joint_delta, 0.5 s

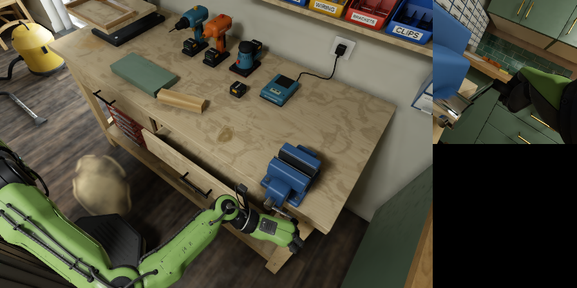R joints 0 71 84 -66 92, 465 -726 921, 27 -51 -82, 16 -81 56, 0, tips 12 47 120, 22 48 124, 3 52 124, -12 47 122. Torso joints 606. Camera 163 -702 1651, 47 38 -80, 63 -78 -1

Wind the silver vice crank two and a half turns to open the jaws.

R503528719274501500t508530481i497479488m501490495r500500500
